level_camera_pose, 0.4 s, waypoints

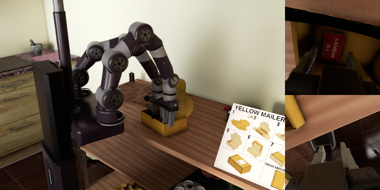R 102 702 1428, -6 100 -3, 52 0 -85, 40. L 65 789 1708, 0 100 0, 55 0 -84, 76. Base. Camera 845, -1 36 93, 100 3 0
R526675607494600497552500415040 L516697677500600500555500416076 B500500500

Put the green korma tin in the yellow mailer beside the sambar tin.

R525675607494600496552500415040 L508682684500600500562500422076
